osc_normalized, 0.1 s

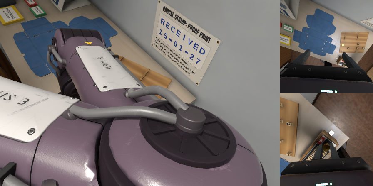R 278 -250 119, 0 0 -100, -85 -53 0, 24. L 570 152 396, 0 0 -100, 9 -100 0, 110. Base. Camera 145 -501 635, 51 34 -79, 64 -76 8

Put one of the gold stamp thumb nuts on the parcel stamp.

[-0.008, -0.001, -0.009, -0.003, 0.001, 0.014, 1.00, 0.000, 0.000, 0.000, 0.000, 0.000, 0.000, -1.00, 0.000, 0.000, 0.000]
